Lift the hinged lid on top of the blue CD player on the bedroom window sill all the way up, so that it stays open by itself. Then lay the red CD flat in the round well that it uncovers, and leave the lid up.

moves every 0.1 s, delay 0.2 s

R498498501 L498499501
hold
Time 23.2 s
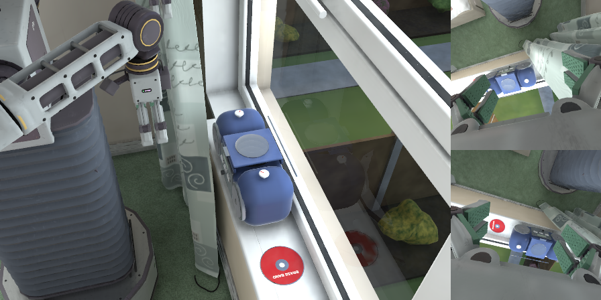C545 R463663431499600501476499597112e394618359 L459643522500600501477499597112e405602605

hold
R499499500
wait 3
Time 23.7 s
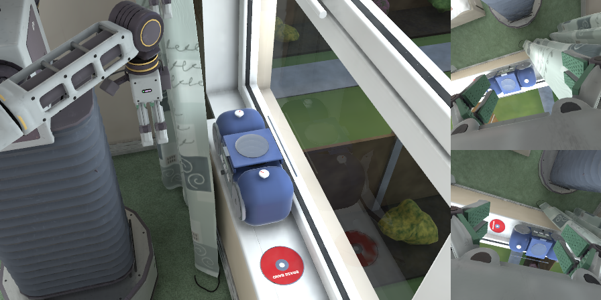C545 R463663431499600501476499597112e394619359 L459643522500600501477499597112e405602605

R498498501
hold
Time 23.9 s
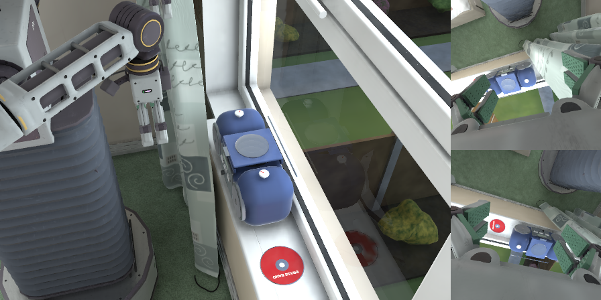C545 R463663431499600501476499597112e394619359 L459643522500600501477499597112e405602605

hold
hold
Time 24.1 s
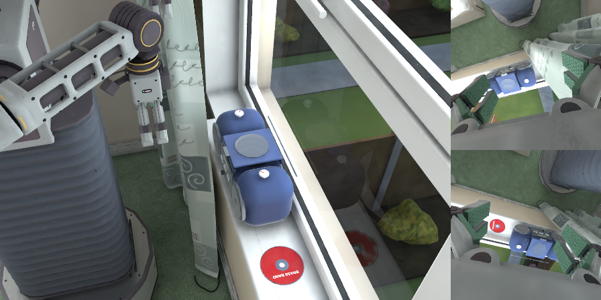C545 R463663431499600501476499597112e394619359 L459643522500600501477499597112e405602605

hold
hold
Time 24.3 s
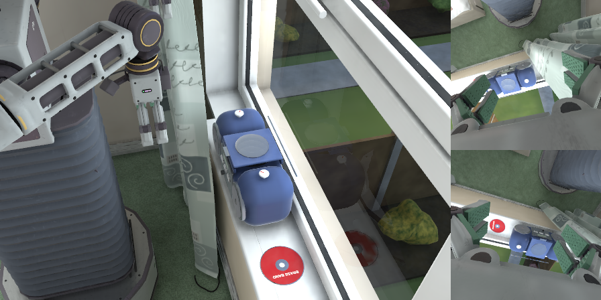C545 R463663431499600501476499597112e394619359 L459643522500600501477499597112e405602605

hold
hold
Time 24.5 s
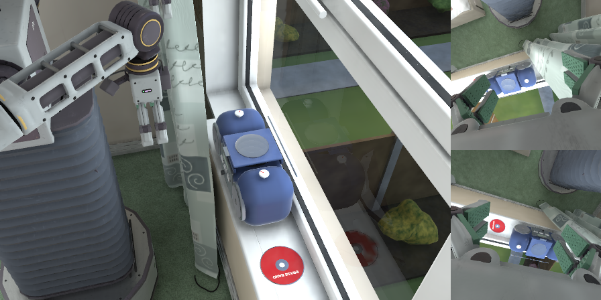C545 R463663431499600501476499597112e394619359 L459643522500600501477499597112e405602605

hold
hold
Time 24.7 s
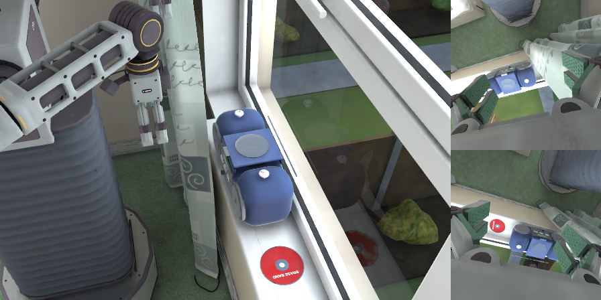C545 R463663431499600501476499597112e394619359 L459643522500600501477499597112e405602605

hold
hold
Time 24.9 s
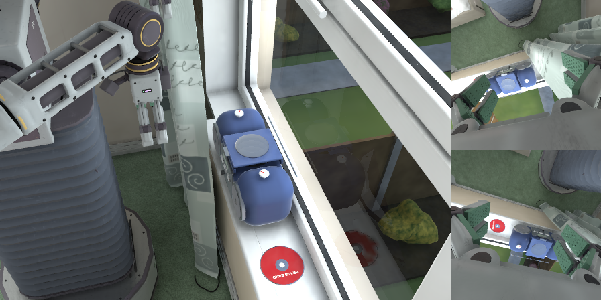C545 R463663431499600501476499597112e394619359 L459643522500600501477499597112e405602605

hold
hold
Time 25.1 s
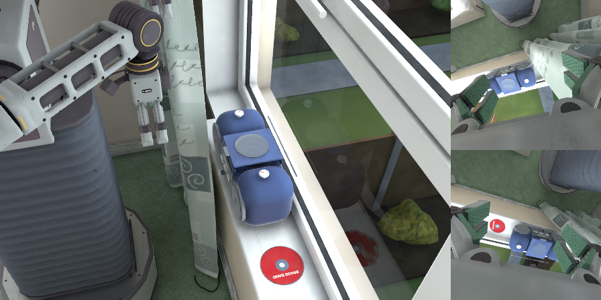C545 R463663431499600501476499597112e394619359 L459643522500600501477499597112e405602605

hold
R502509507505501500496
R506520514510503501489
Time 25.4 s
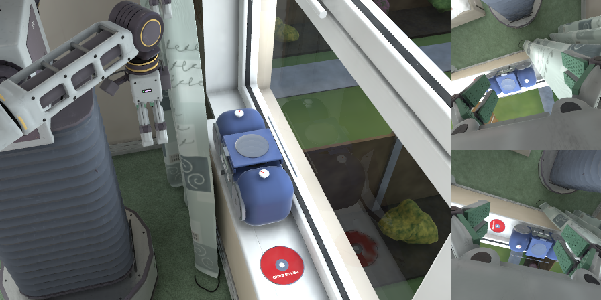C545 R463663431499600501476499597112e394619359 L459643522500600501477499597112e405602605

R508530522515506502500
R510537528518508503488e515531492
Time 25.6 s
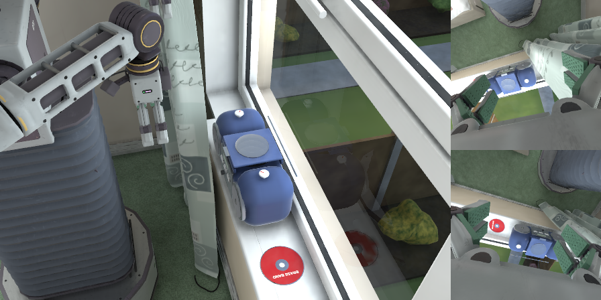C545 R464664432499600503477497597112e394620358 L458643522500600501477499597112e405602605

R509539533520509505500e515532493
R507537535521510507490
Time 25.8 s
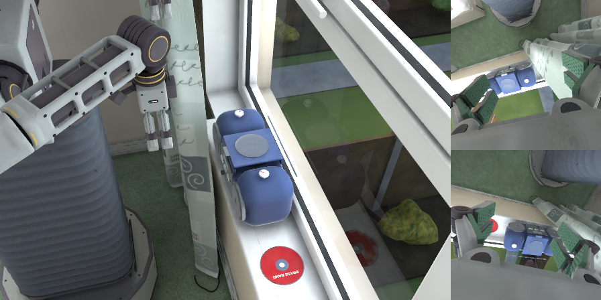C545 R466671436498599514481486597101e397626357 L459643522500600501477499597112e405602605

R505535537521511509500
R504533537521512510491
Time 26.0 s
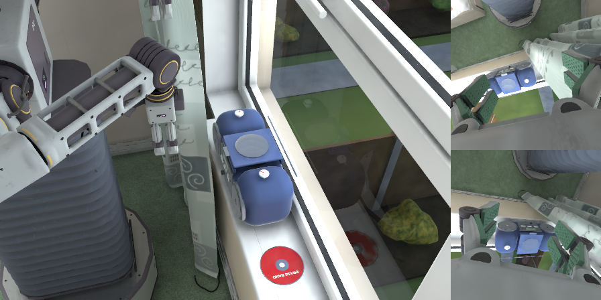C545 R468680443495596528488471595092e400632355 L459643522500600501477499597112e405602605

R502529535519513511500
R501525534517513512490
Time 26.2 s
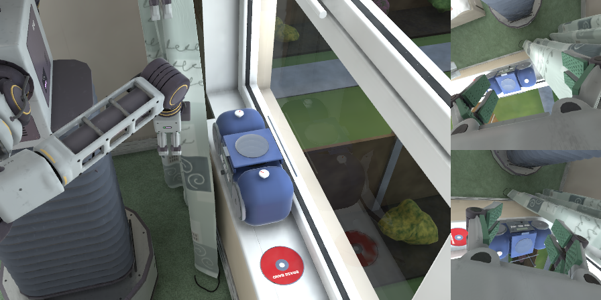C545 R469688451492590543498457590084e404640354 L459643522500600501477499597112e405602605

R500522534516513514500e512555503
R499521535516515517488
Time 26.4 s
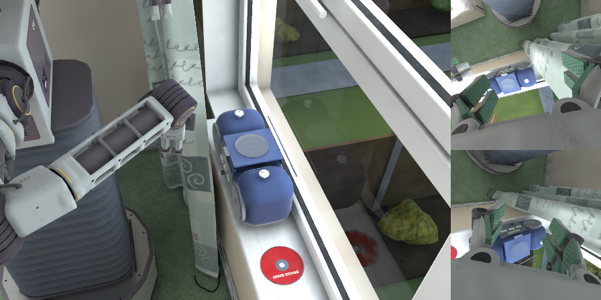C545 R470695459489582556511445583076e406648354 L459643522500600501477499597112e405602605

R499519537517517519500
R498519538517518522487
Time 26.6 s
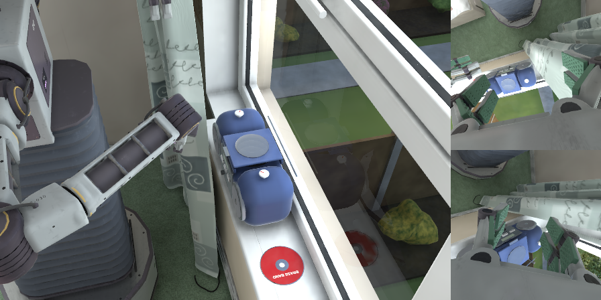C545 R470700466486573567525437574067e409660354 L459643522500600501477499597112e405602605

R498516536516519524500
R499513533514520524488
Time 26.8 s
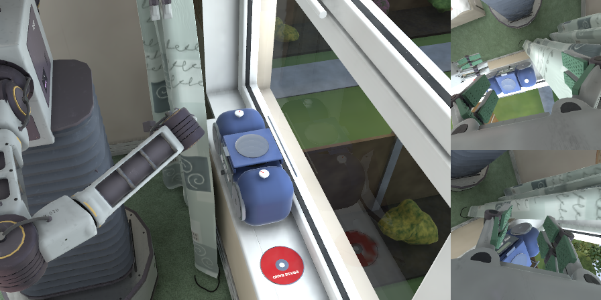C545 R470705474485562577543434562057e410669356 L459643522500600501477499597112e405602605

R500510529513520525500
R500508526513520525492
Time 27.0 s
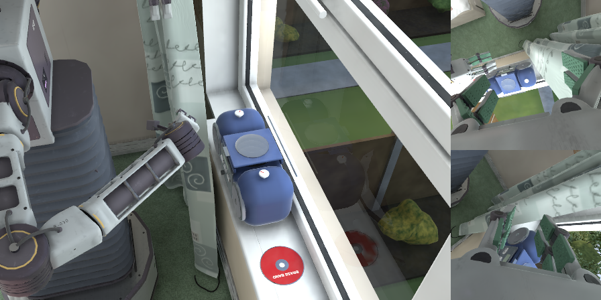C545 R470709482486550586562437547046e410678358 L459643522500600501477499597112e405602605

R501507522512521525500
R501506519512521525500
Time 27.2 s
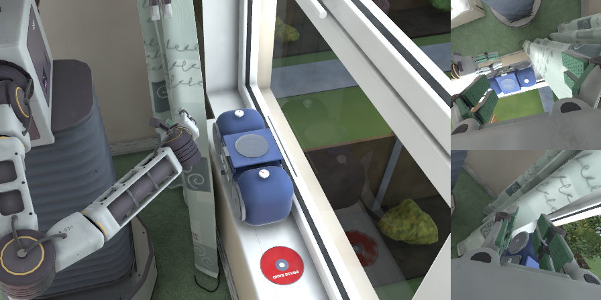C545 R470711488491539591579447531037e410683359 L459643522500600501477499597112e405602605

R502506516512521525500
R504506513512521525500
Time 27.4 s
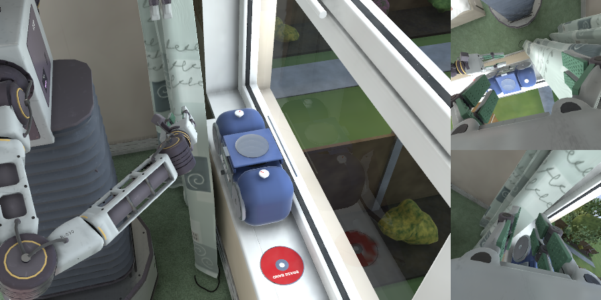C545 R471713493499530595591461514030e408687360 L459643522500600501477499597112e405602605

R505506510512522525500
R506506507512522525500
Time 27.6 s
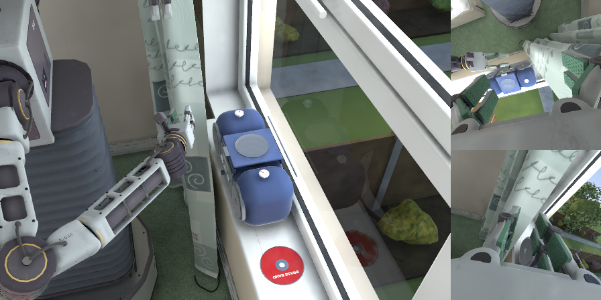C545 R471715497509522597598479496030e407689360 L459643522500600501477499597112e405602605

R506506504513522524500
R507506502513522523500
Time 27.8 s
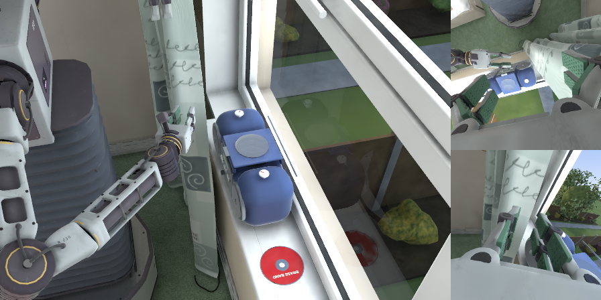C545 R473716499521517596598499479030e405692361 L459643522500600501477499597112e405602605

R508507499514522522500
R508508496515522522500
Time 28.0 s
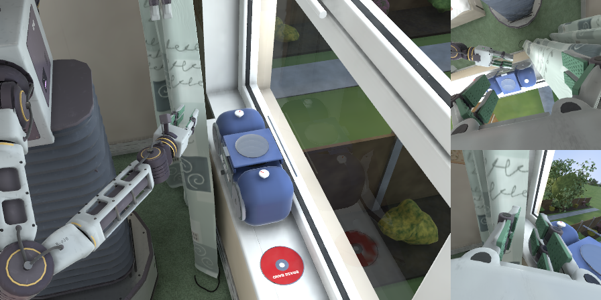C545 R474718500534513593591520464030e403694361 L459643522500600501477499597112e405602605

R509509494515523521500
R509509492516523520500
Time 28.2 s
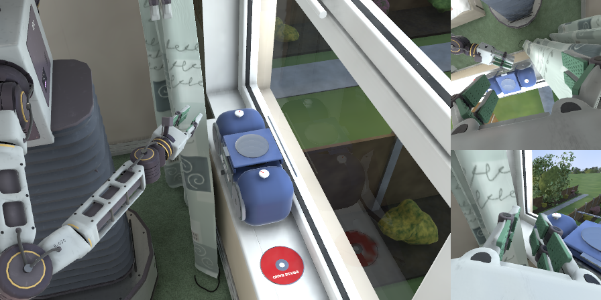C545 R476720500547510588580538453030e400698363 L459643522500600501477499597112e405602605

R510510490517523519500
R510511488518523518500
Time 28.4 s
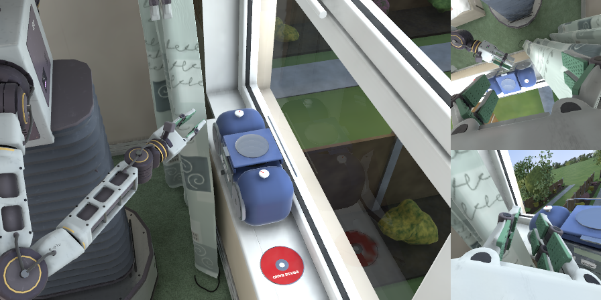C545 R478722498560510580563556446030e396704365 L459643522500600501477499597112e405602605

R510510487519523517500
R510511486520522516500
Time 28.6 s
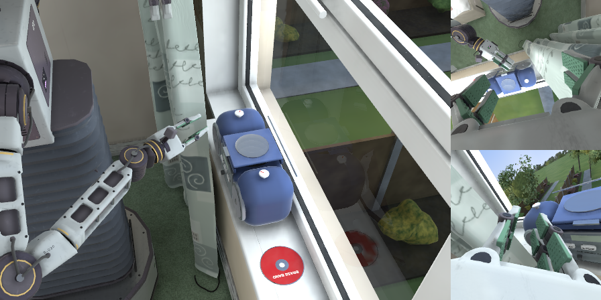C545 R481724496571510570544571445030e389712370 L459643522500600501477499597112e405602605

R511510485520521515500
R510510484520521514500
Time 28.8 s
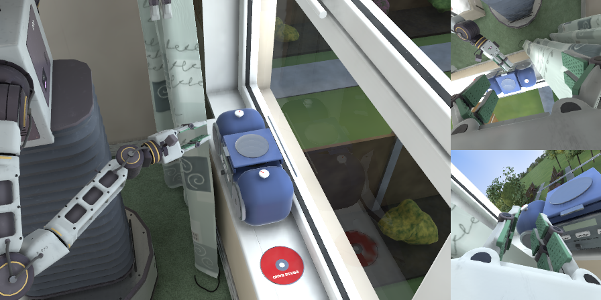C545 R483727493581511558525583450030e380720377 L459643522500600501477499597112e405602605

R509509484519519513500
R509508485518517511500
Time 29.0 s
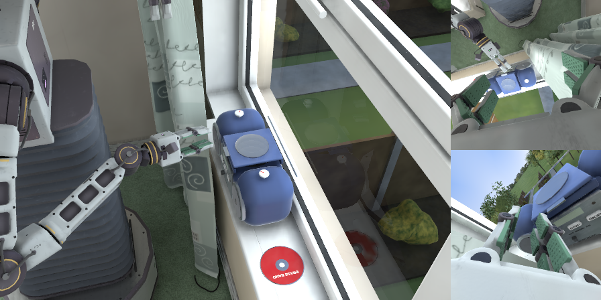C545 R486730490588513546507592461030e372727385 L459643522500600501477499597112e405602605

R507506488516514509500
R505504490513512506500
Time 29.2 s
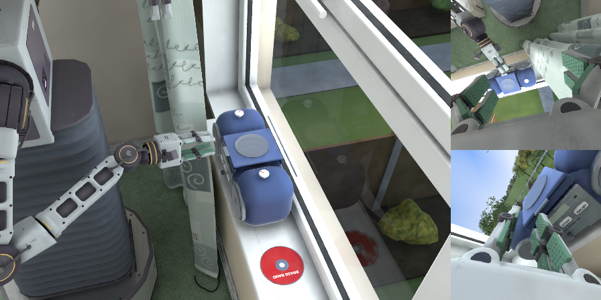C545 R488732486592516535493596475030e365732394 L459643522500600501477499597112e405602605

R503501494507507503500
R500499498502502501500
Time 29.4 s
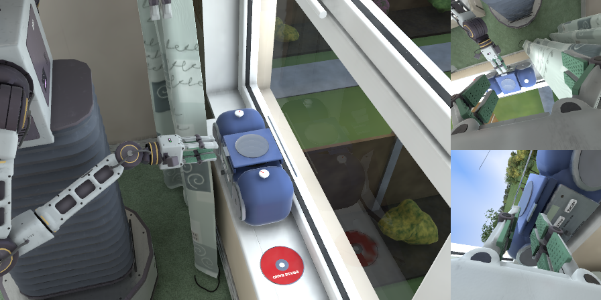C545 R490734484594519528483598488030e361734402 L459643522500600501477499597112e405602605

hold
R499499500
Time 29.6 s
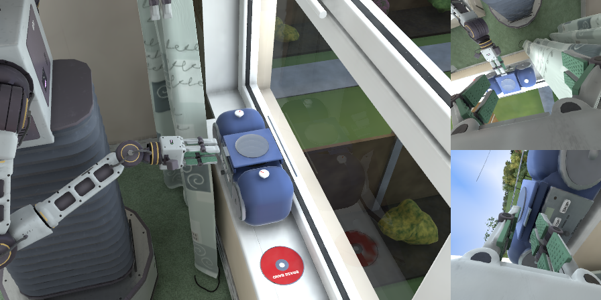C545 R490734482595520523480598495030e358736406 L459643522500600501477499597112e405602605

hold
hold
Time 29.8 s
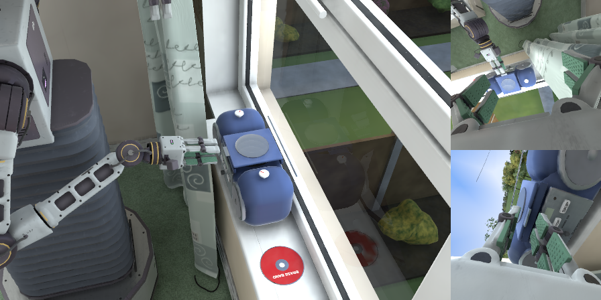C545 R491734482595521523480598496030e358736406 L459643522500600501477499597112e405602605

R499497501
R498496501
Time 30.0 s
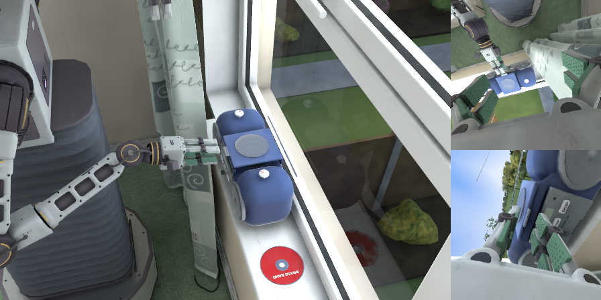C545 R491734482595521523480598495030e358736406 L459643522500600501477499597112e405602605

hold
hold
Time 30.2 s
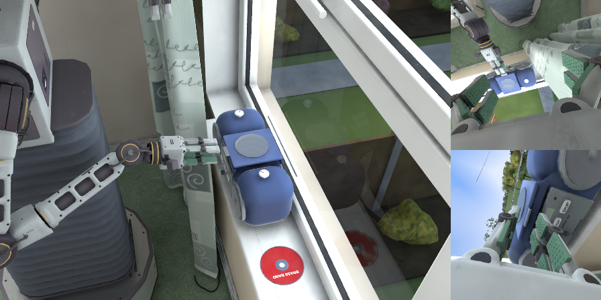C545 R491734482595521523480598495030e358736406 L459643522500600501477499597112e405602605

hold
R507500502
R515501503
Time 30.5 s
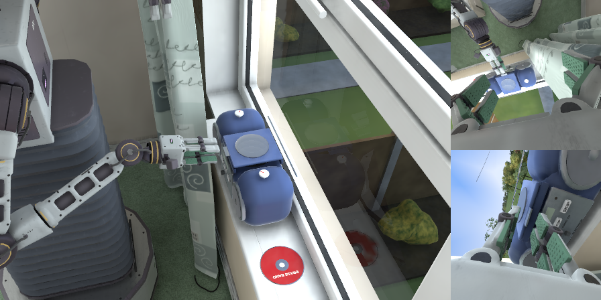C545 R490734482595521523480598495030e358736406 L459643522500600501477499597112e405602605

R518501504
R516500503
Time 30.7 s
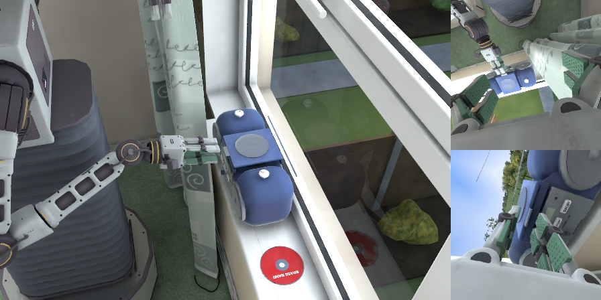C545 R491734483595521523480598495030e360736406 L458643522500600501477499597112e405602605

R509497502500499500500
R502494501
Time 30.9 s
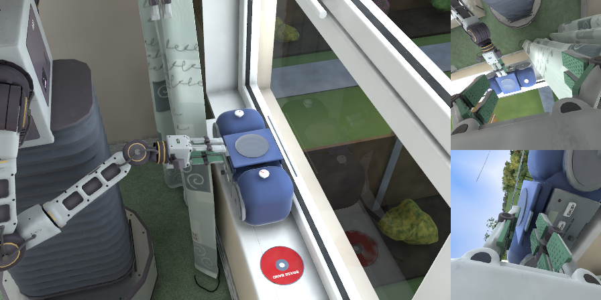C545 R496735483595521523480598495030e364738407 L459643522500600501477499597112e405602605

R499487501 L498498500
R499481501
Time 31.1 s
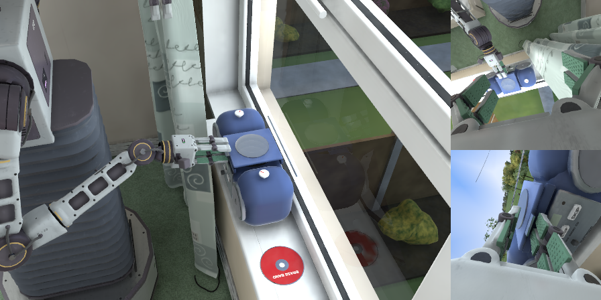C545 R498735484595521523480598495030e367738407 L459643522500600501477499597112e405602605

R502473501
R506468502
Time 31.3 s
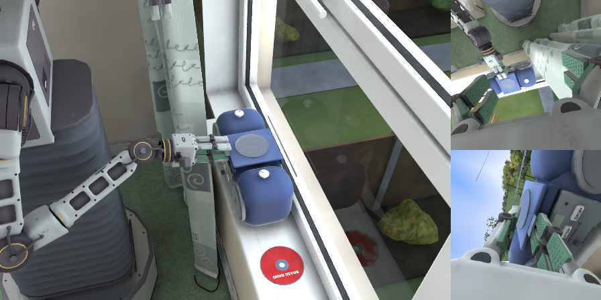C545 R498733484595521524480598495031e368738406 L459643522500600501477499597112e405602605

R510463503
R513461504e533503506
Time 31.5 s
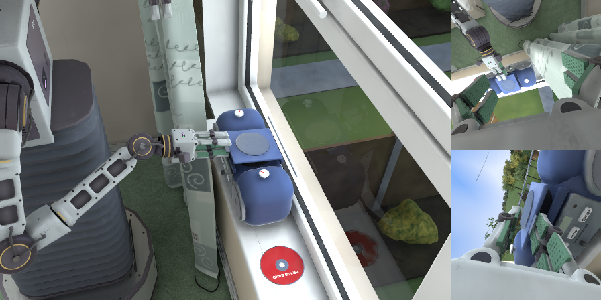C545 R499728484595521524480598495030e371738405 L459643522500600501477499597112e405602605

R517463505e536503510
R520465505
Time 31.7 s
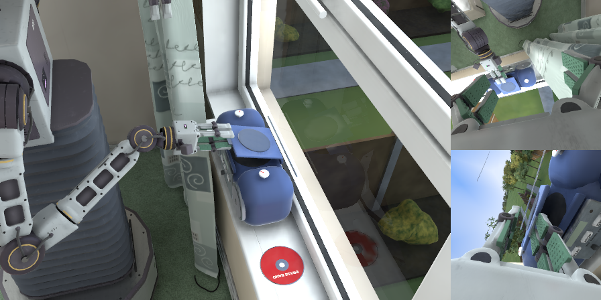C545 R501720485595521524480598495030e377738405 L459643522500600501477499597112e405602605

R524468506
R526471507
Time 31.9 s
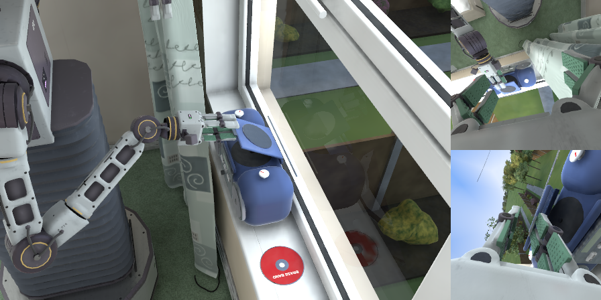C545 R505713486595521524480598495030e384739407 L459643522500600501477499597112e405602605

R529474507
R531477508
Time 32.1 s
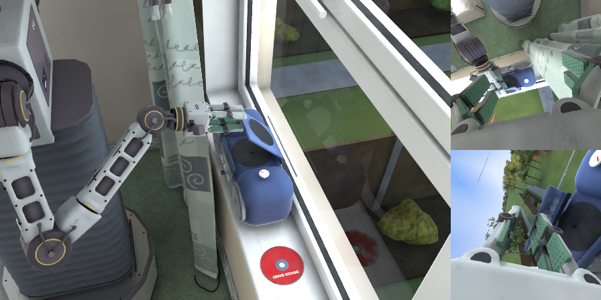C545 R510706487595521524480598495030e393739409 L459643522500600501477499597112e405602605

R529483507
R525488506
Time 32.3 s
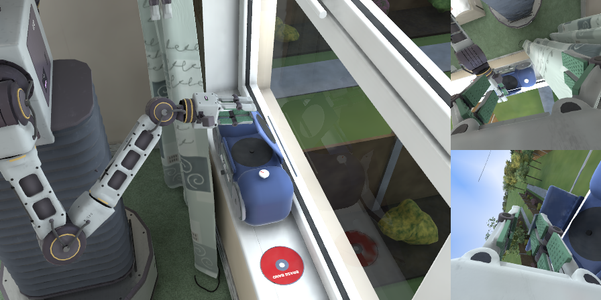C545 R517701489595521524480598495030e401738412 L459643522500600501477499597112e405602605

R520492505
R514494504
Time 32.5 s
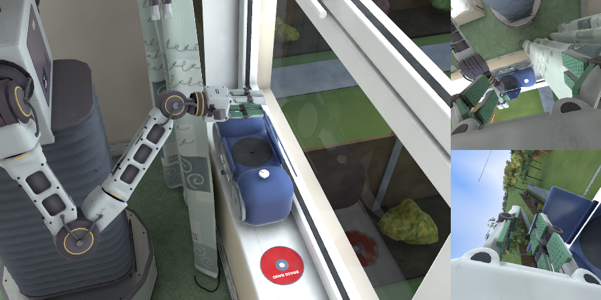C545 R524697490595521524480598495030e409736415 L459643522500600501477499597112e405602605

R507497502e506499508
Re501501506
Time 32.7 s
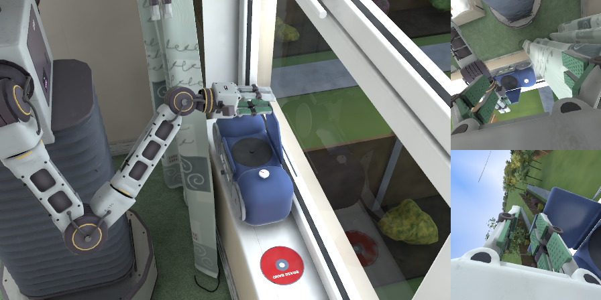C545 R529695491595521524480598495030e413735417 L459643522500600501477499597112e405602605

hold
hold
